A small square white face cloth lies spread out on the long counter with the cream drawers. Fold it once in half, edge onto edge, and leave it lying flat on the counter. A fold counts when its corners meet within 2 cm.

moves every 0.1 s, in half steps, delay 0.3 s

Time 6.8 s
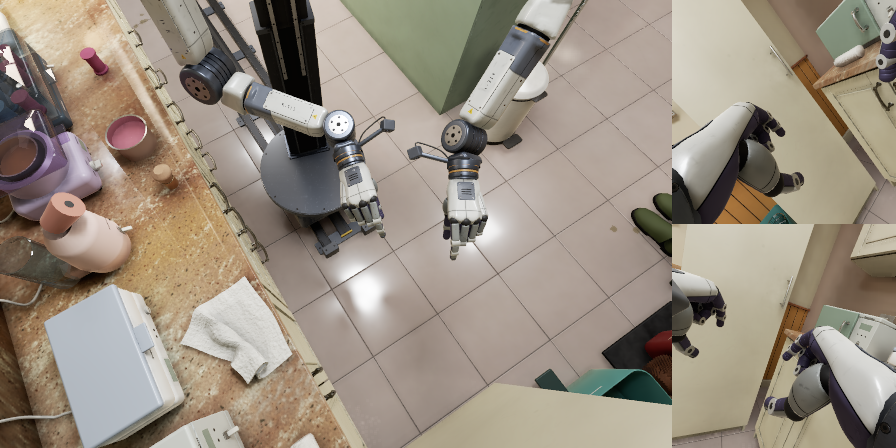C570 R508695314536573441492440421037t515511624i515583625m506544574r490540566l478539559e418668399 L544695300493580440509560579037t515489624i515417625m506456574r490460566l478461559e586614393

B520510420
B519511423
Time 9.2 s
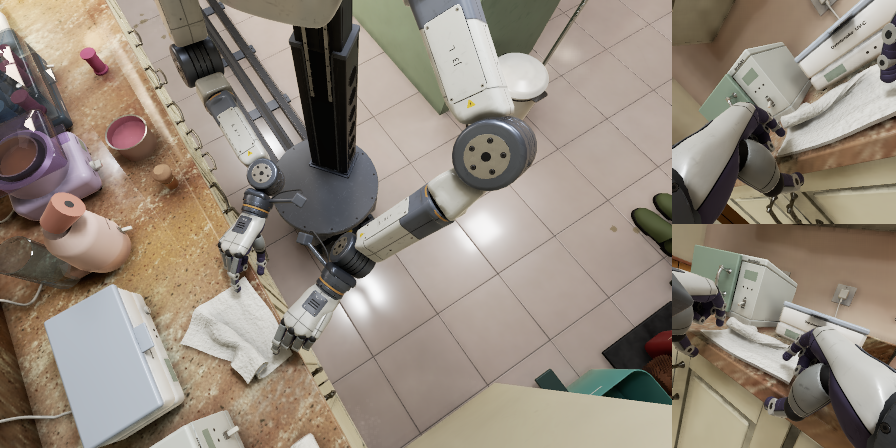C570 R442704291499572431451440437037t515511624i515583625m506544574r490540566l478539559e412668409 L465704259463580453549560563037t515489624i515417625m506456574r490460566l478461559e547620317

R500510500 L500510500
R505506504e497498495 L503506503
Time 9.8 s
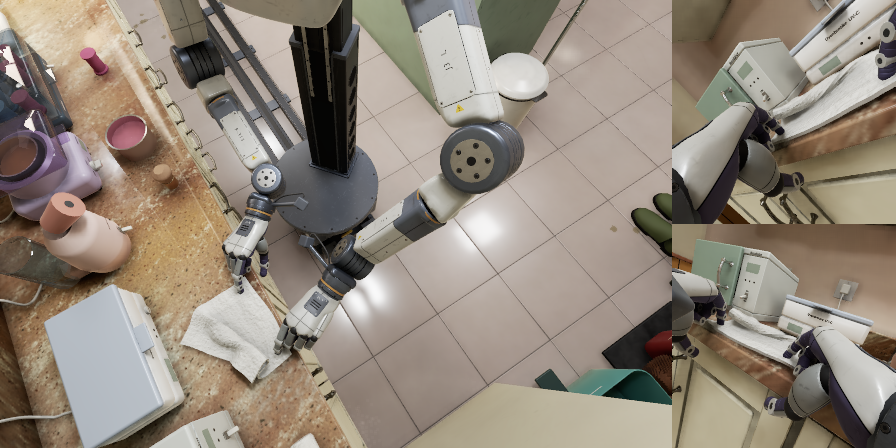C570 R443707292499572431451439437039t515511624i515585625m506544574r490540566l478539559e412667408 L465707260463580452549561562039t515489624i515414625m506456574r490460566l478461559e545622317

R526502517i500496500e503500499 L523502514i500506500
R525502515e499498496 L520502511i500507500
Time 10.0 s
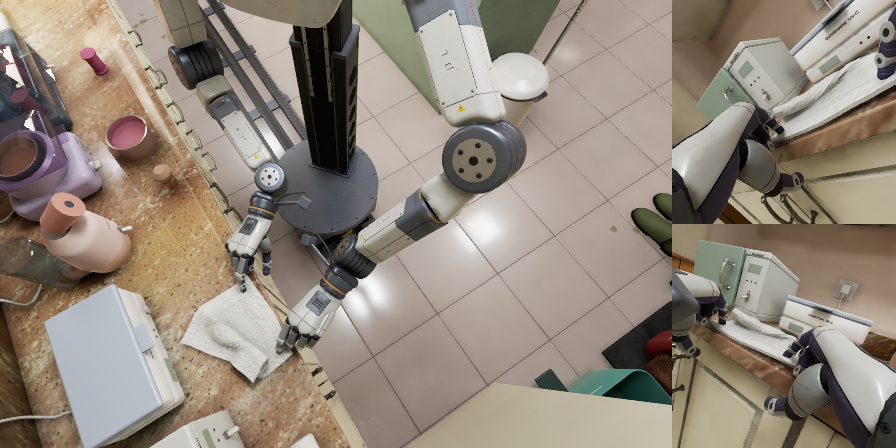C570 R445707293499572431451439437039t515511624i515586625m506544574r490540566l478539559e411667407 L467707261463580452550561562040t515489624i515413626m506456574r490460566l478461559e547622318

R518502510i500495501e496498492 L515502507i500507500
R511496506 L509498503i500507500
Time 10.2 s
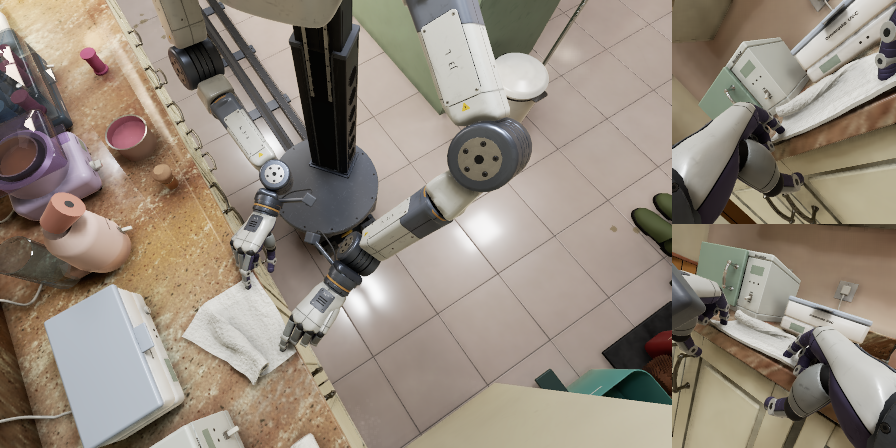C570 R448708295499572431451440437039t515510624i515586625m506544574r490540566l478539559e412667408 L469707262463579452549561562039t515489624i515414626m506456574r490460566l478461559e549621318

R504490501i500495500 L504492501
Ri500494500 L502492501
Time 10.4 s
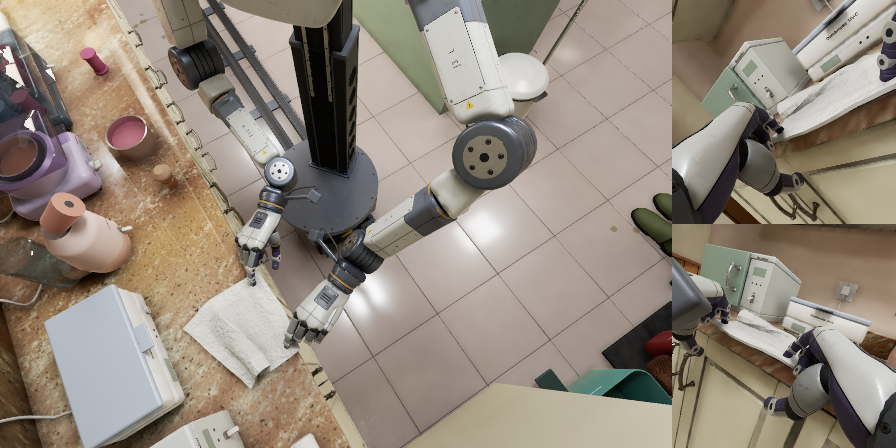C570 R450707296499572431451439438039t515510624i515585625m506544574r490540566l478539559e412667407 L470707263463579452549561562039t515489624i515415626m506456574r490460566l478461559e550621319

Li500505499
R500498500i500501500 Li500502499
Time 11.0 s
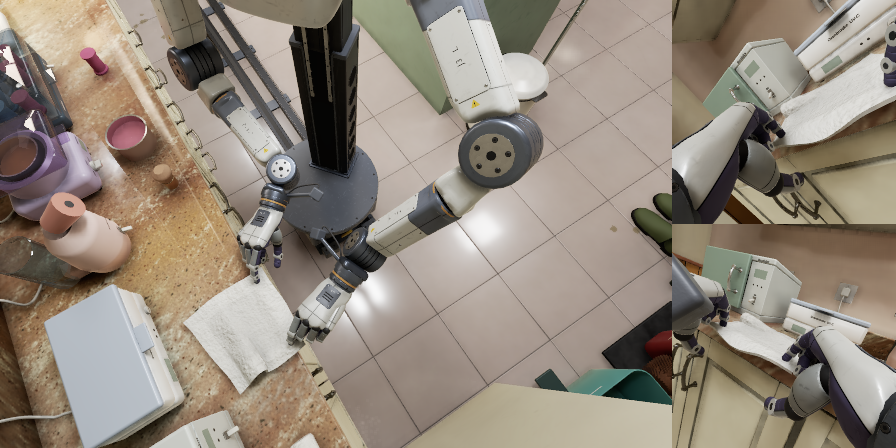C570 R451706296499572431451440437037t515511624i515581626m506544574r490540566l478539559e411667407 L471706263463580453550560563035t515489624i515421625m506456574r490460566l478461559e551620319

Rt500505500i500496500 Lt500495500i500505500
R499498497 L499498497i500505500
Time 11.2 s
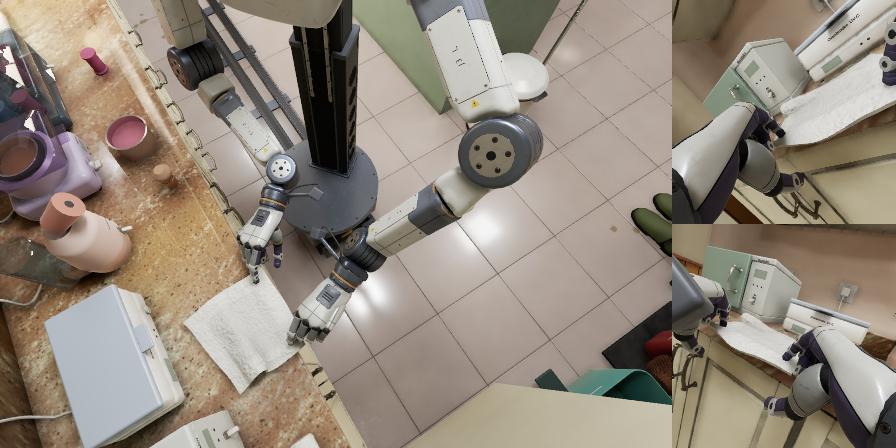C570 R451706296499572431451440437037t515511624i515583626m506544574r490540566l478539559e411667407 L471706263463580453550560563036t515489624i515420625m506456574r490460566l478461559e551620319

R497498497t500505500i500496500 L497496497t500495500i500505500
R497496495t500504500i500495500 L497498497t500496500i500505500
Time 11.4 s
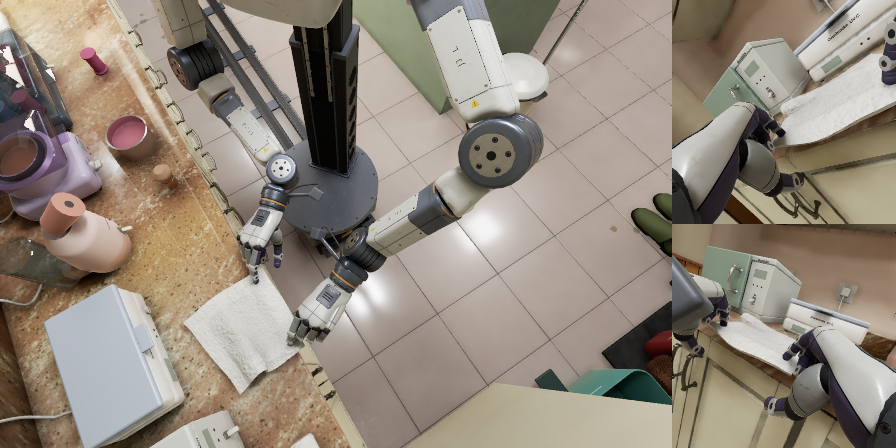C570 R451706296499572431451440437037t515511624i515583626m506544574r490540566l478539559e411667407 L471706263463580453550560563036t515489624i515419626m506456574r490460566l478461559e551620319

R497496495t500504500i500495500 L497498497t500496500i500505500
Ri500494500 L497498495t500496500i500506500
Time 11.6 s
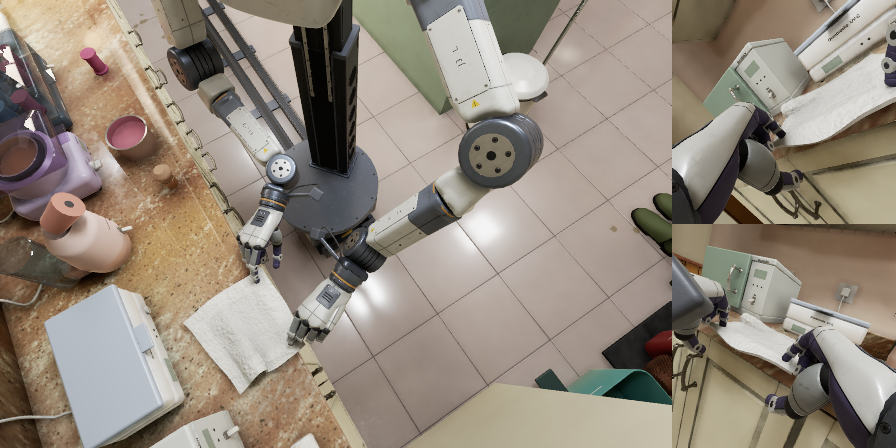C570 R450706296499572431451440437031t515515624i515579626m506544574r490540566l478539559e411667407 L471705263463580452550560563030t515485624i515423626m506456574r490460566l478461559e551620319

R497496497t500504500i500494500 L497496495t499496500i500506500
R497496497t500504500i500493500 Lt499496500i500506500
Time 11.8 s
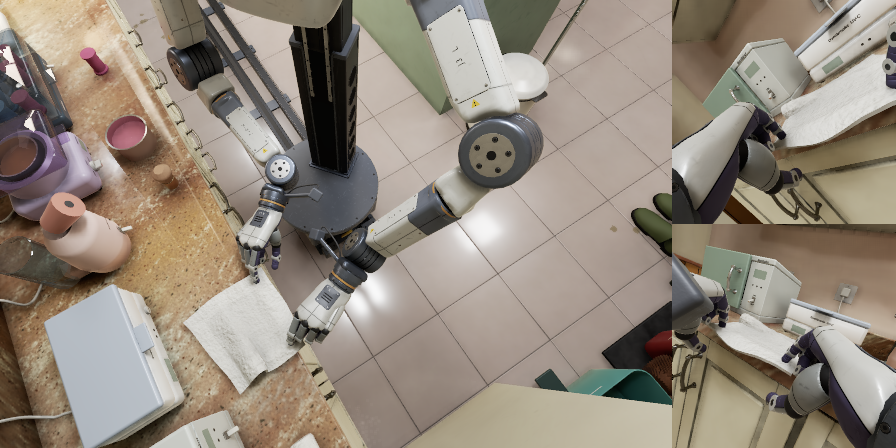C570 R450705295499572431451440437027t515517624i515576626m506544574r490540566l478539559e411667407 L471705263463580453550560563027t515483624i515425626m506456574r490460566l478461559e551620318

R497496495t500504500i500493500 L499498497t500496500i500507500
R499498496t500504500i500493500 L499498496t500496500i500507500
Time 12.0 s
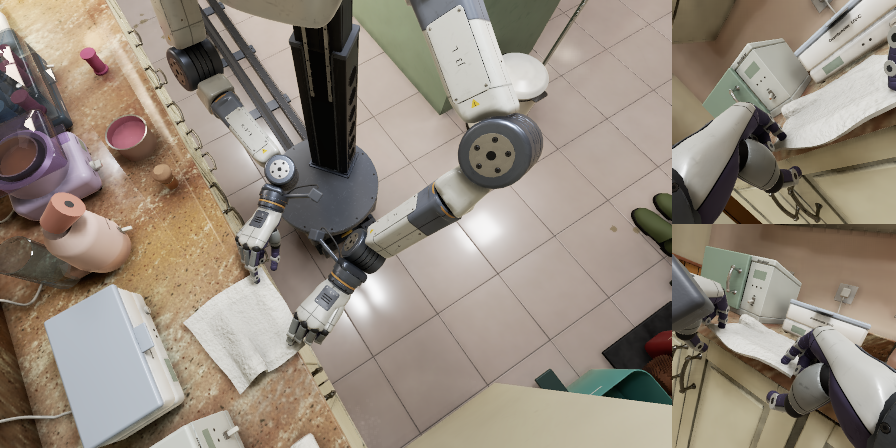C570 R450705295499573431451440437025t515519624i515574626m506544574r490540566l478539559e411667407 L470705262463580453550560562024t515481624i515427626m506456574r490460566l478461559e551620318

R499498496t500504500i500493499 L497498495t500495500i500508499
R499498497t500504500i501492499 L499498496t500495500i501509499
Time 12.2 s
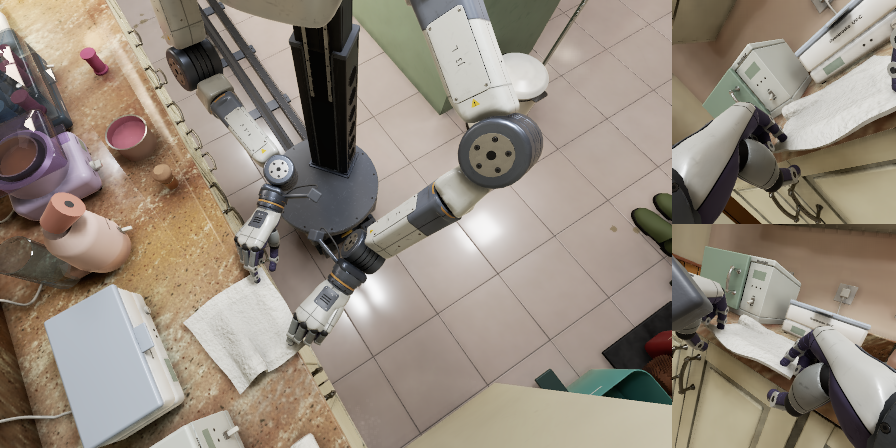C570 R449705295499572431451440437020t515522624i515569626m506544574r490540566l478539559e411667406 L470705262463580452550560562020t515478624i515430626m506456574r490460566l478461559e551619318

R499498497t500505500i501492499 L497498497t500495500i501508499
R497498497t500505500 L499498497t500495500i501507500
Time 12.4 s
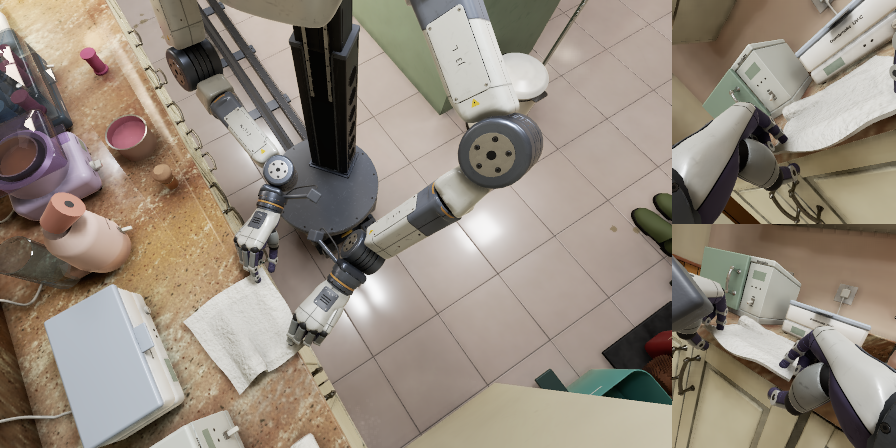C570 R449704294499572431451440437016t515524624i515566626m506544574r490540566l478539559e411667406 L470704261463580452550560562016t515475625i515433626m506456574r490460566l478461559e551619318

R497498495t500505500i501494500 L497500497t500495500i501507500
R497498495t500505500i501494500 L497500497t500495500i501508500
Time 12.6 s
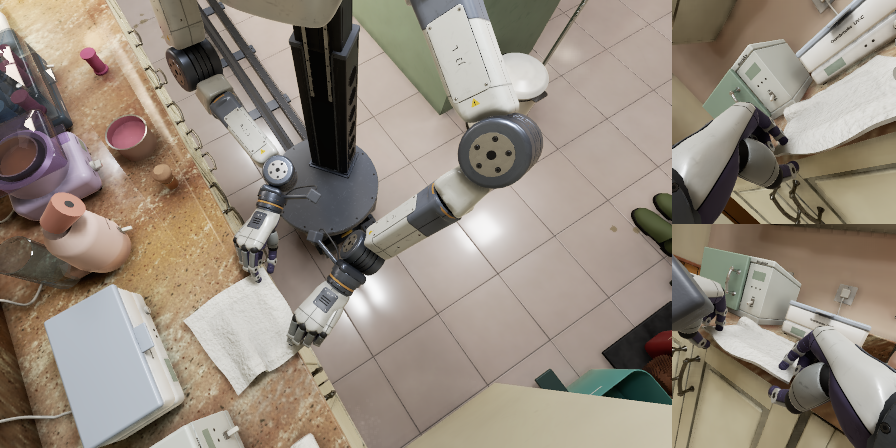C570 R449704294499572431451440437012t515526624i516563626m506544574r490540566l478539559e411667406 L470704261463580452549560562011t515472625i515436626m506456574r490460566l478461559e551619318

R499498496t500505500i501494500 L497500495t500495500i501509499
R497498495t499505500i500493500 L497500495t500495500i501509499
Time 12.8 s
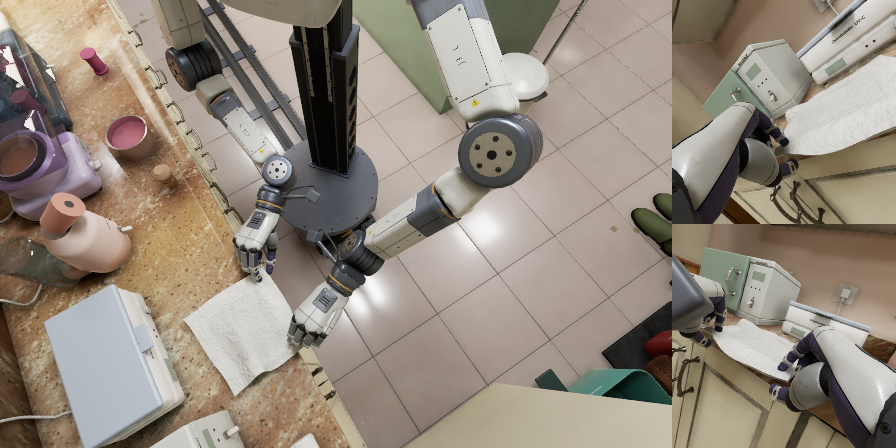C570 R449704294499572431451440437007t515530624i516560626m506544574r490540566l478539559e411667406 L470703261463580452549560562007t515469625i515438627m506456574r490460566l478461559e551619318

R497498495t499505500i500493499 L497500495t500494500i500504499
R497498495t500506500i501493499 L497500495t500493499i500503498
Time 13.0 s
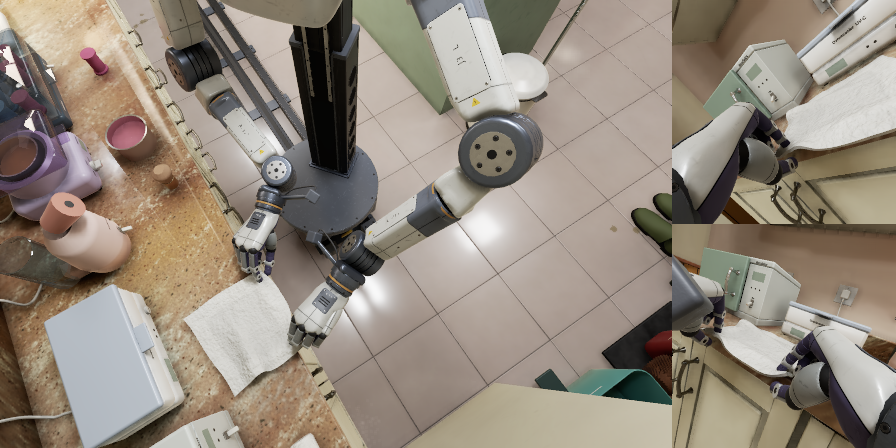C570 R449703293499572431451440437003t515532625i517557626m506544574r490540566l478539559e410667406 L469703261463580452549561562004t515468625i516441627m506456574r490460566l478461559e551619318

R497498495t500506499i501493498 L497500495t501492499
R496498494t500507499 L497502495t501494498i501509498
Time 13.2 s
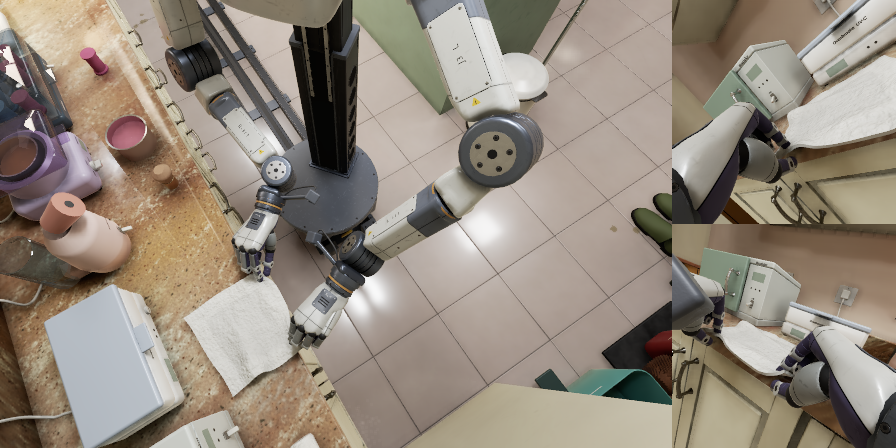C570 R449703293499572431451440437000t515534625i516554626m506544574r490540566l478539559e410667406 L469703260463580452549560562002t514466625i516442627m506456574r490460566l478461559e551619318

R497498495t500505499i500497499 L497500497t502490497i502513496m500500498r500500498l501500499
R499498497t500510497i501493497m500500499r500500498l501500499 L497500497t502486495i503518494m500500497r500500497l501500497
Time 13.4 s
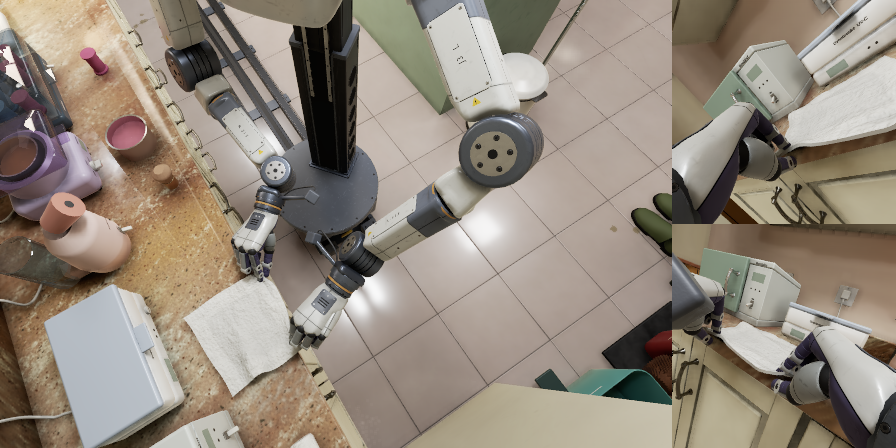C570 R449703293499572431451440437000t515535625i517552626m506544574r490540566l478539559e410667405 L469702260463580452549560562000t514465625i516444627m506456574r490460566l478461559e551618318

R500492500501500498500t501514495i502488495m500500497r500500497l501500497 L500496500503500499500t502486496m500500497
R502484501503500497500t501517495i503486495r500500497 L504490501505500497500t502487496m500500497r500500497l501500497
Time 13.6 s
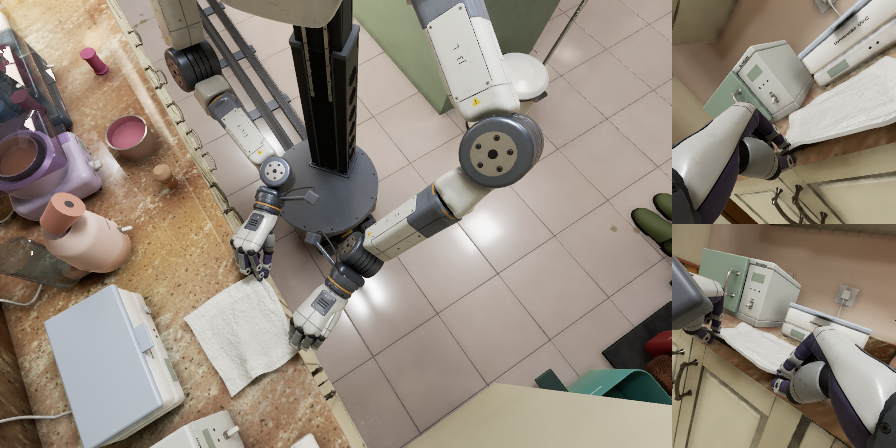C570 R448702292499572431451440437000t515536625i517551626m506544574r490540566l478539559e410667405 L469702259463580452549561562000t514464625i516445627m506456574r490460566l478461559e551618318

R505474504506500496500i503486495m500500497r500500497l501500497 L507478504506500494500m500500497r500500497l501499497
R511462506509500492500m500500497r500500497l501501497 L509464505509500492500m500500497e520458492
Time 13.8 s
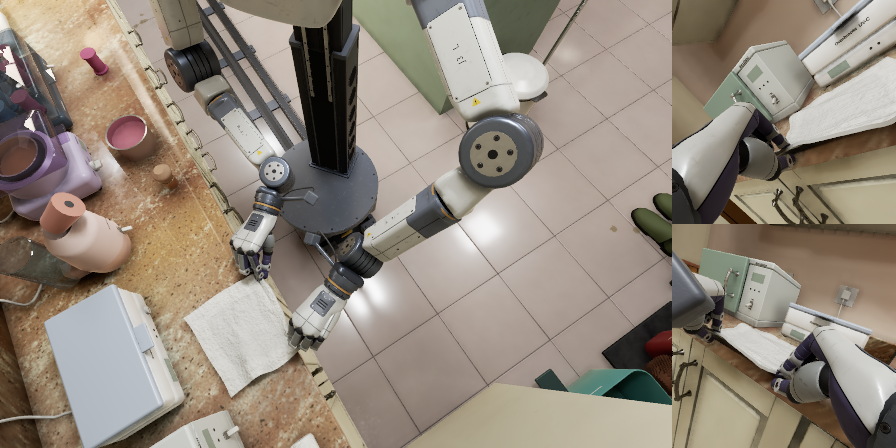C570 R448702292499573431451440437000t516536625i517550625m506544573r490540565l479539558e410667405 L469701259463580453549560563000t514463624i516446626m506456571r490460564l479461557e551618317

R513456506511500491500m500500497r500500497 L509454505511500491500m500500497r500500497l500500498
R511456504511500491500t500516495i495489495m500500497r500500497l500500498 L509456505511500491500m500500497l500500498
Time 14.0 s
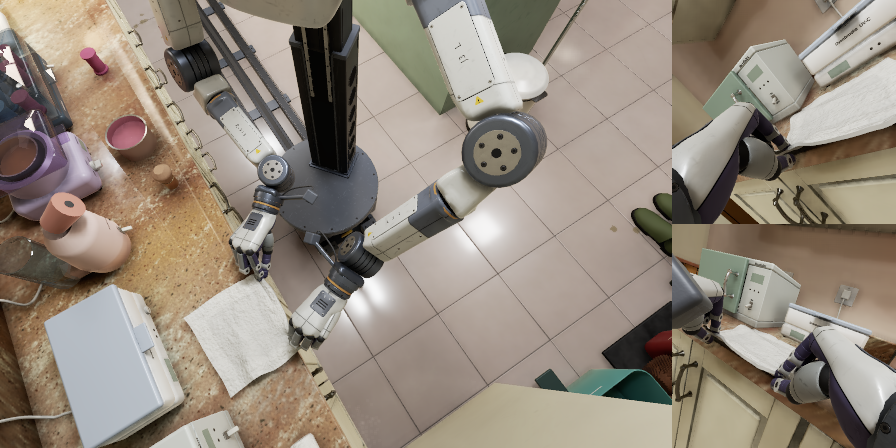C570 R448700292500574433450442436000t517537625i521549625m506544571r490540563l479539556e410667406 L469700260464582454550558564000t514463625i516446626m506456570r490460562l479461555e552616317

R508468503508500494500m500500497r500500497l500500498 L507466504508502494500i503516494m500500497r500500497l500500498
R504484501m500500497l500500498 L504482501505502497500m500500497l500499498
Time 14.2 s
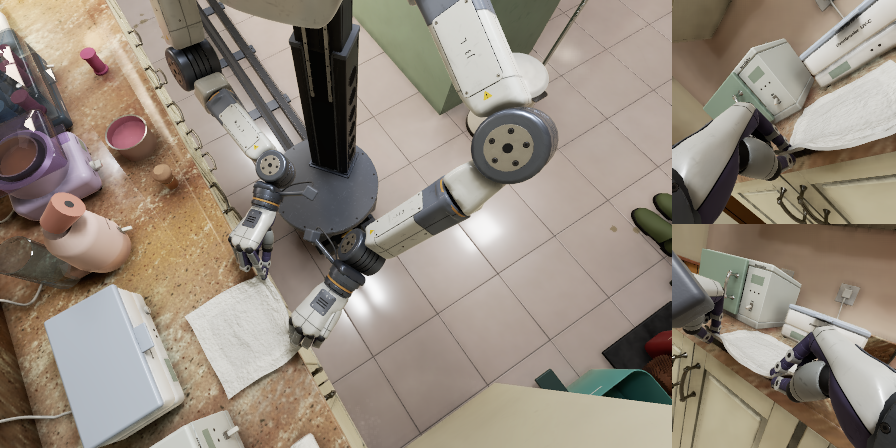C570 R450696293503576435448446434000t514539625i525547625m506544569r490540561l479540555e410667407 L470696260467584457552554566000t514463625i516446626m506456568r491460561l479460554e554611316

Ri499487494m500500497r500501498l500501498 L503496499503500499500r499499498
Rm500500497 Lm500499498
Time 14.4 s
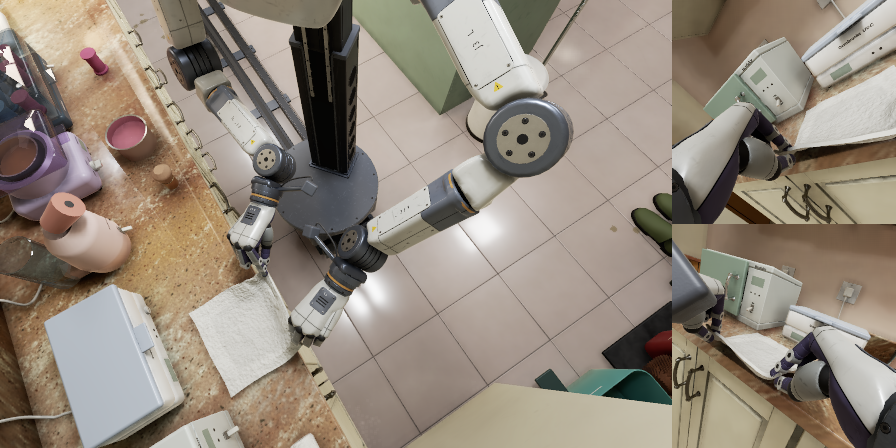C570 R451692294505578438447449432000t510541624i521549625m506544567r490540559l479539553e411667407 L471692261469586460553551567000t514463625i516446626m506456566r491460559l479460553e557607316

Rr500501499l500501499 Ll500499499
Ri494491496m500501498r499501499l500501499 Lr500499499
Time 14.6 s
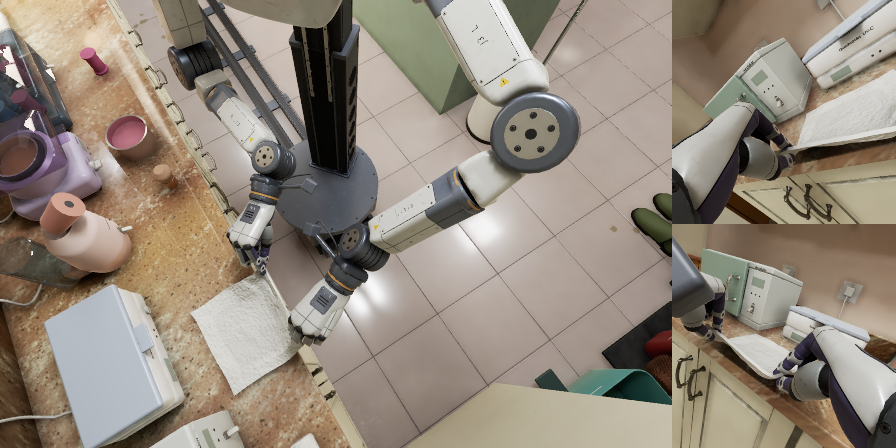C570 R451691294505578438447450432000t510541624i522549625m506544566r490540558l479540552e411667407 L471691261469587461554550568000t515462625i517446626m506456564r490460558l479460552e557606316

Ri494492496
R498496499501500498500i496490495r500501499 L496494499r500498499
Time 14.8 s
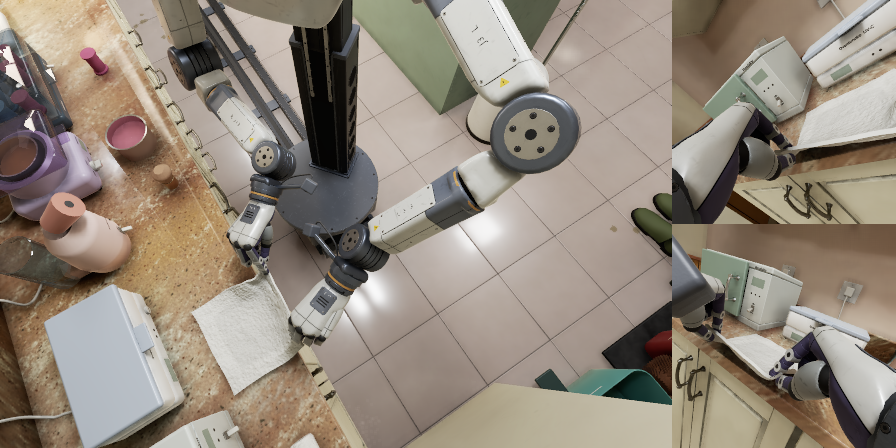C570 R451691294505578438447450432000t511543624i525545624m506544564r490540558l479540552e411667407 L471692261469587461554550568000t515462625i517446626m506455563r490459557l479459551e557606316

R492488497i500488495r500502499l500501500e487498496 L492486497
R483476494 L485474495
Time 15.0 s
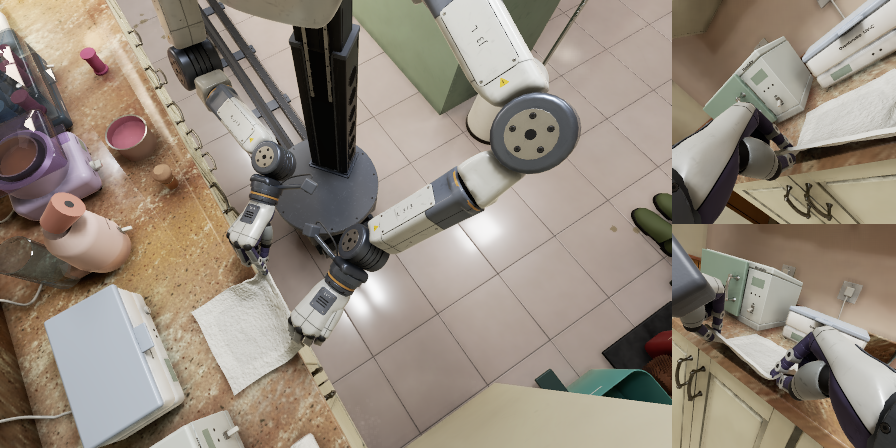C570 R451691294505578438447450432000t507543623i519548625m506545563r490541557l478541551e411667407 L471692261469587461554550568000t515462625i517446626m506455563r490459557l478459551e557606316

R475464492503500499500 L479464493503500499500
R468450489503500497500 L470452490
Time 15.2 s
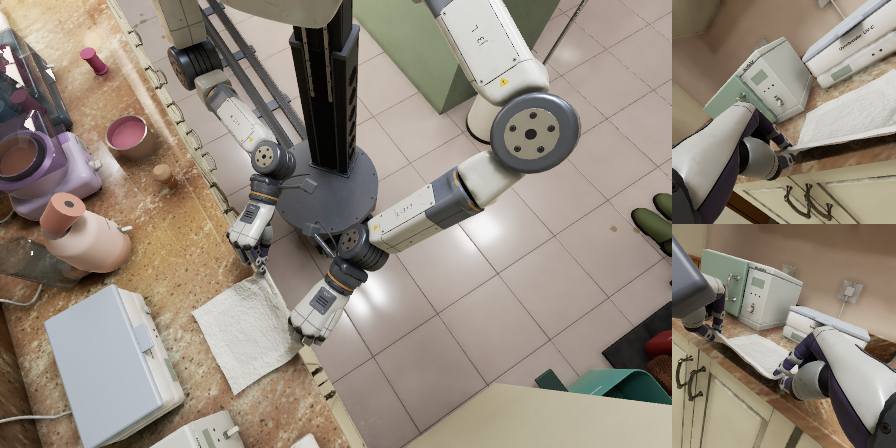C570 R451691294505578438446450432000t508543623i520548625m506545563r490541557l478541551e411667407 L471691261469587461554550568000t515462625i517446626m506455563r490458556l478459551e557606316

R460438487503500497500i503487495 L461436485503500497500e481454481
R449426483505500497500 L449424483503500497500e468438475
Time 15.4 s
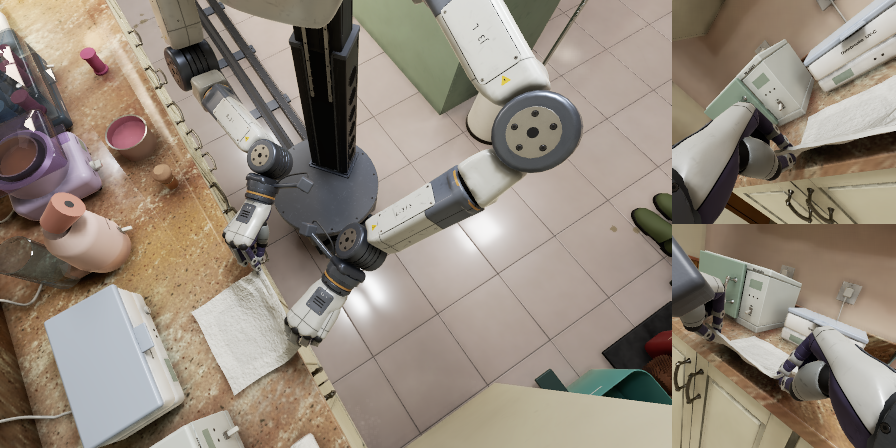C570 R449688293505579438446450432000t506543623i517548625m506545563r490543556l478542551e409667406 L470688260469587461554550568000t515462625i517446626m506455563r490457556l478459551e557605316

R437416479505500497500 L439412480503500497500
R426410475506500496500 L430410477506500496500e452434473
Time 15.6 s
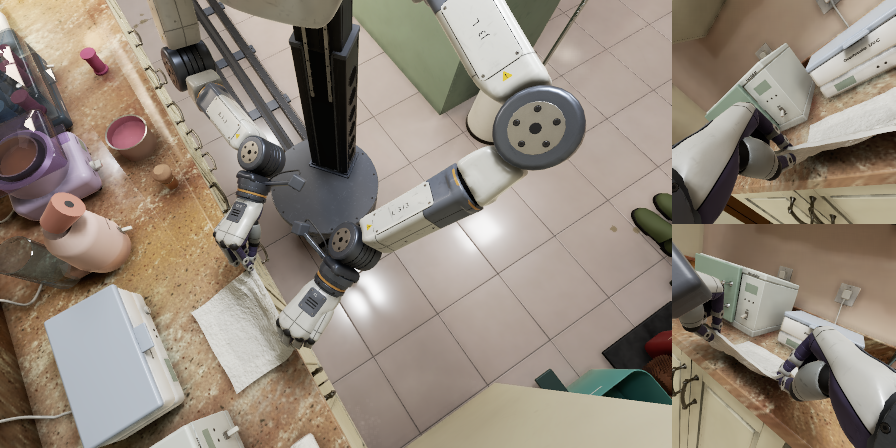C570 R445682291507579439445452431000t506543623i517548625m506545563r490543556l478542551e406666405 L466682259470588462554548569000t515462625i517446626m506455563r490457556l478459551e555600314

R420414475506500494500e447480463 L422414474506500494500e441436474
R418422475506500494500e434468459 L418422473506500494500e428434476
